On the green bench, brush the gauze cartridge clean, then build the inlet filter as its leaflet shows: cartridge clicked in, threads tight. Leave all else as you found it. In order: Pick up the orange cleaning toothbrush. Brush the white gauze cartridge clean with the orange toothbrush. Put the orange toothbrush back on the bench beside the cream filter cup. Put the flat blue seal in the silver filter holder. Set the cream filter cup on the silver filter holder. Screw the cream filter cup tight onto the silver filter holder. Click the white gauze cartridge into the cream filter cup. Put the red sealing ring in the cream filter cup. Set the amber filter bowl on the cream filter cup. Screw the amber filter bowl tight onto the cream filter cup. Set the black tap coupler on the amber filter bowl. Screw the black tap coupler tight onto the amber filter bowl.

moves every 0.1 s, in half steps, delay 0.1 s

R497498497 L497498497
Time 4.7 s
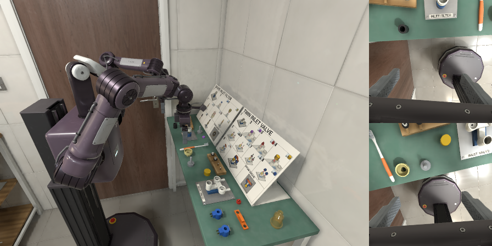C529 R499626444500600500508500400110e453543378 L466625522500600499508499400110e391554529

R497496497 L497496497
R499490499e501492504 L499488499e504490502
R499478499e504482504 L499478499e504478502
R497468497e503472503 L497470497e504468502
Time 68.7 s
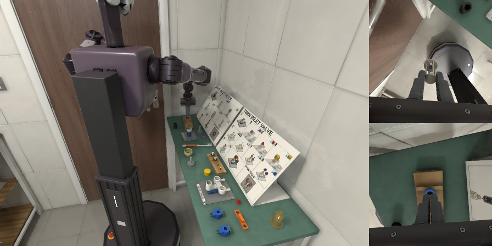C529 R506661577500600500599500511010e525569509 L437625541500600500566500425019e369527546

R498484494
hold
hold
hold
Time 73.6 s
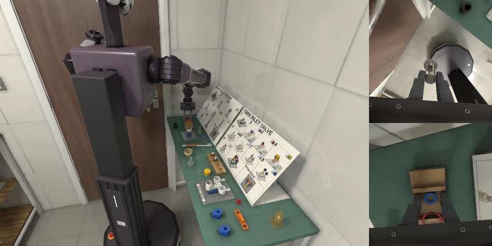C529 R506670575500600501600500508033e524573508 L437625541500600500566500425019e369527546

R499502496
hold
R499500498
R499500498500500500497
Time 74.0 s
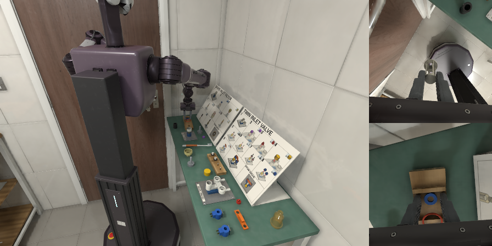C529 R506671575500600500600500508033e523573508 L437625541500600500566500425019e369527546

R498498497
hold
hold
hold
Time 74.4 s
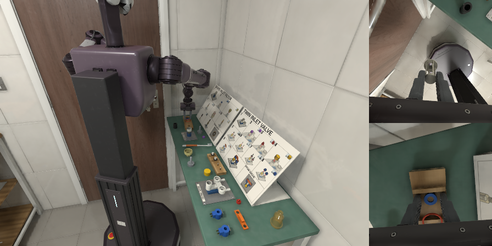C529 R506671575500600500600500508030e523574508 L437625541500600500566500425019e369527546

R498498497500500500497
hold
R498498497500500500497
hold
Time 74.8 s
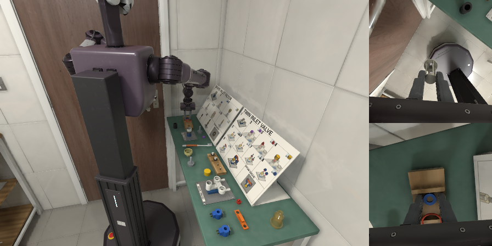C529 R505671575500600500600500508024e523574508 L437625541500600500566500425019e369527546

R501498497500500500497
hold
R498498497502500499497
R498498497
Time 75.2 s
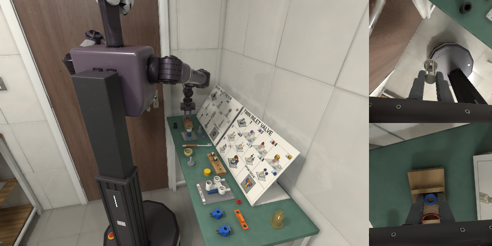C529 R506671575500600500600500508023e523574508 L437625541500600500566500425019e369527546

hold
hold
R498484497
R498466497
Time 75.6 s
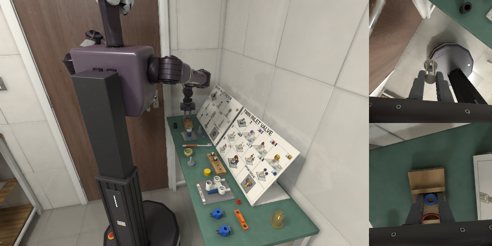C529 R505671574500600500600500508023e523574508 L437625541500600500566500425019e369527546

R495438489
R488420474e534464490
R475424452e541454485
R462438429e543452478
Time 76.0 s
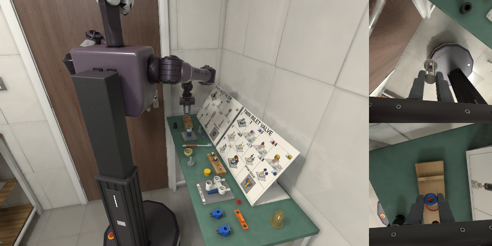C529 R504657571500600501600500508023e529568506 L437625541500600500566500425019e369527546

R454462416e536452481
R451482408e526456485
R449490404e520460487
R449492404e516478487
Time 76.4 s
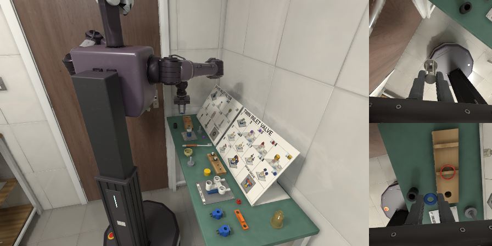C529 R494650553501600501600499508023e539558500 L437625541500600500566500425019e369527546

R451492408498500501500e511498488
R454492416e507498493
R465494437e499484503
R479496461e494488506
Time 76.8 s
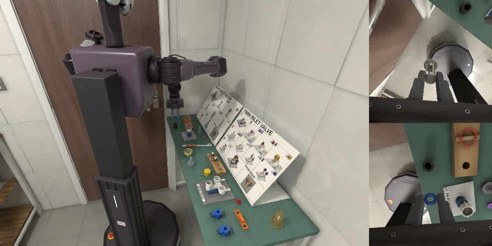C529 R483648534500600501600500508023e542555497 L437625540500600500566500425019e369527546

R489498483e499494503
hold
hold
R499498498
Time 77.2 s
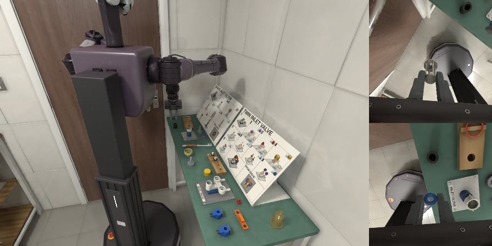C529 R481648531500600501600500508023e541553498 L437625541500600500566500425019e369528546

B500500499
B499498492
B496494479
B492489465
B489485452
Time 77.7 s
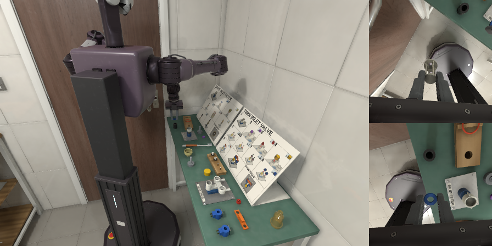C529 R484648528500600500600500505023e544553493 L440625540501600500564500423019e373527547

B487483441
B486481434
B485480431
B484480431
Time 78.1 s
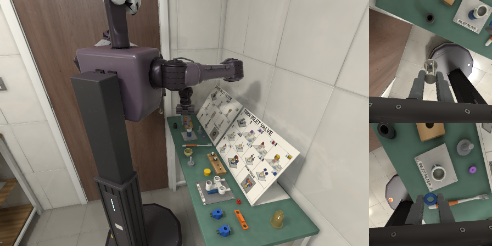C529 R504648509500600500599500488023e556553465 L463625528500600500550500413019e397527547

B485481434
B487483440
B489486448
B492489460
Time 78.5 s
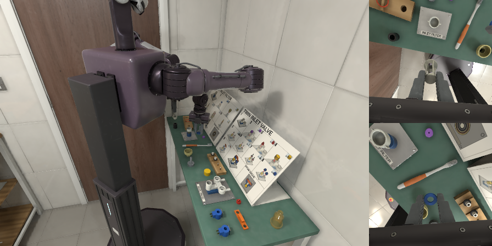C529 R522648483500600501595500468023e564553429 L486625510500600500531500405019e425527542

B495492475
B498497489
hold
hold
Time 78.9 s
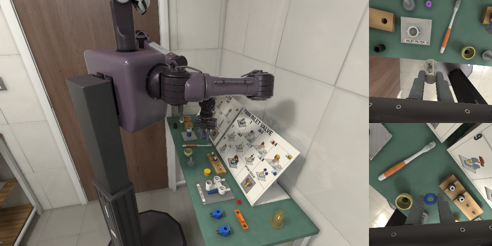C529 R528648471500600501592500460023e565553415 L494625501500600500523500403019e436527539

hold
hold
hold
R493500510 L484502500
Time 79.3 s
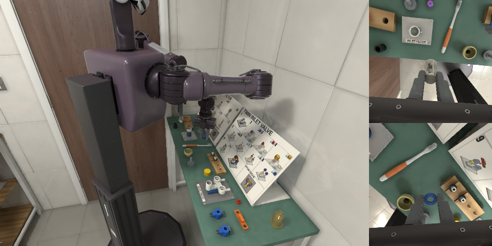C529 R528648472500600500592500460023e565553415 L493625502500600500523500403019e436527539

R484500530500498500500 L465506511
R472502557500496500500 L436510522
R463502578500494500500 L412514532
R456504587500494500500 L400518535e406508522
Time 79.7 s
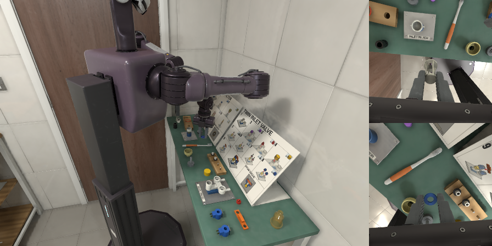C529 R525649479500600501592500461023e563554422 L486626504500600500523500403019e429528542

R454504594500494500500 L396518533e401508515
R456502595500494500500 L395518530e391514509
R458502591501494498500 L397518531e387518499
R459504585503494499500 L403518529
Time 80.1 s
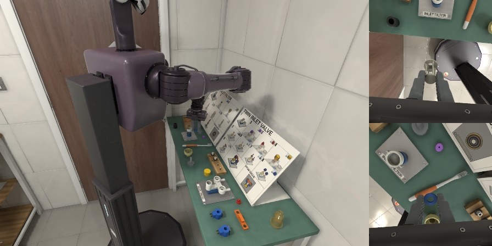C529 R516650500500600500594500466023e553555442 L464630512501600500523500403019e406531546

R462504579502496501500 L409516526
R473502558500496500500e443498551 L431510518
R484500534e462490532 L459506510
R497500514e481488515 L483502502
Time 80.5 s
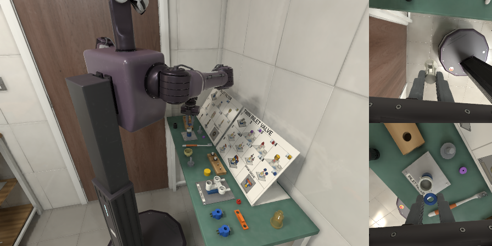C529 R508651517500600499595500469023e540556456 L445634519501600499523499403019e381536542

R503500499502500501500e495498504
hold
hold
hold
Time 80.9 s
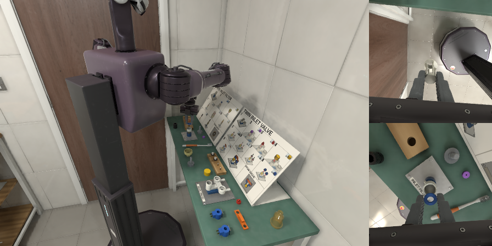C529 R508651519500600500595500470023e538555458 L443635519500600500523500403019e378538541

hold
hold
hold
hold
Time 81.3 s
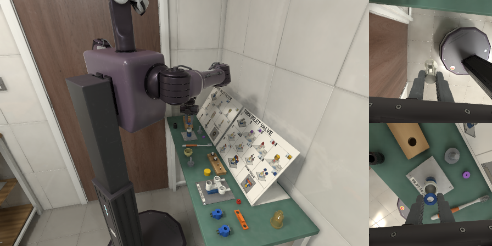C529 R507651520500600500595500470023e538555458 L442635520500600500523500403019e378538541

R502504496
R501512498
R501522498
R501526498
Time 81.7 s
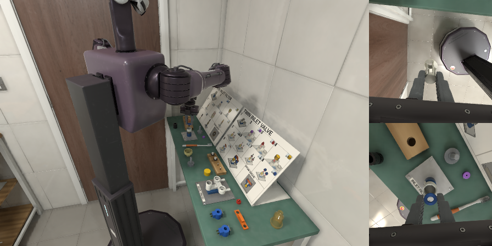C529 R508652520500600500595500470023e538556458 L443635520500600500523500403019e378538541

R499524497
R499520497
R501512498 L500498496
R502506496
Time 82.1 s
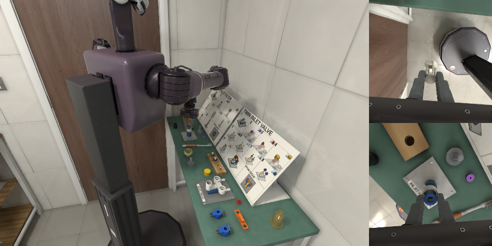C529 R508658520500600500595500470023e537559458 L443635520500600500523500403019e378538541

R500502496
hold
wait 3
R502498496
R503498495
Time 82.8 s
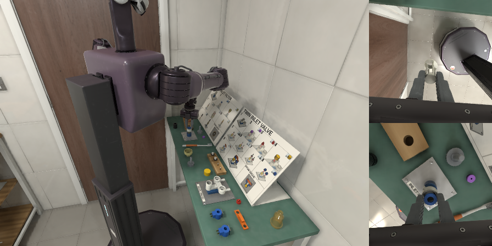C529 R508659520500600500595500470023e536560458 L443635519500600500523500403019e378538541

hold
hold
hold
R498502499
R496504500500500500508
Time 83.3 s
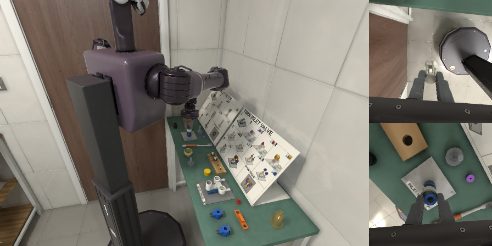C529 R508659520500600500595500470023e537560458 L443635519500600500523500403019e378538541

hold
R499500497
hold
hold
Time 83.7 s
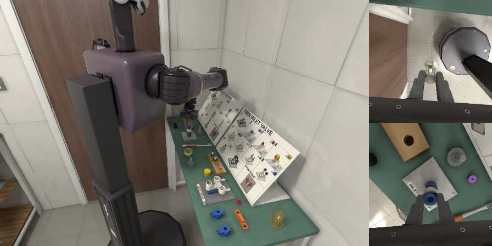C529 R507660520500600500595500470026e536560459 L443635520500600500523500403019e378538541

hold
hold
hold
R500486496500498500531
R500472491500490500500
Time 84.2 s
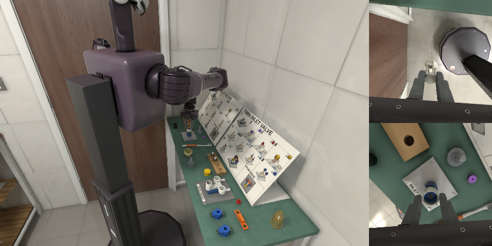C529 R507660520500600500595500470031e536560459 L443635519500600500523500403019e378538541

R499464468500470500500
R499466438500450500500e539462473
R499476418500438500500
R498488406500432500500
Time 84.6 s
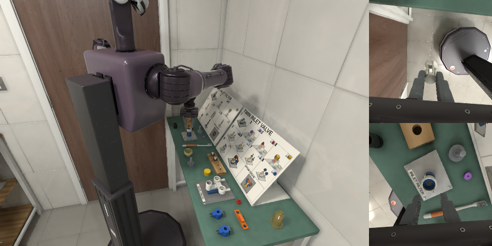C529 R507653513500600500600500492043e542554455 L443635520500600500523500403019e378538541

R498496402500432500500
R497498403498432499500
R499500404497432501500e529476463
R498502406499432502500
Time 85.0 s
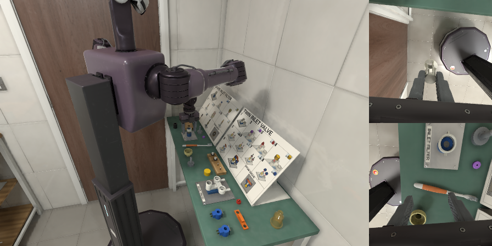C529 R507652493501600500590499543062e551549445 L443635519500600500523500403019e378538541

R498508410500436500500
R499514418498442499500
R500514441500456500500
R500512466500474500500
